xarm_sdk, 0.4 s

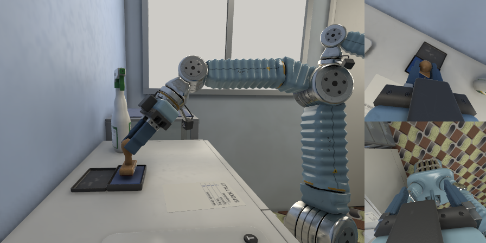R 312 16 158, 0 0 -100, 0 -100 0, 94. L 120 648 84, -23 65 -72, 95 32 0, 29. Camera -351 584 218, 98 -11 -17, -11 -99 2
right.set_servo_cartesian([312.2, 16.2, 158.0, 179.9, 0.1, 0.0])
right.set_gripper_position(850)
left.set_servo_cartesian([119.8, 648.2, 84.1, -179.7, -43.8, 108.7])
left.set_gripper_position(263)

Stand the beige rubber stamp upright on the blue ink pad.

right.set_servo_cartesian([312.1, 15.9, 158.1, 179.9, 0.0, 0.0])
left.set_servo_cartesian([119.8, 647.7, 76.0, -179.7, -43.8, 108.7])
left.set_gripper_position(0)
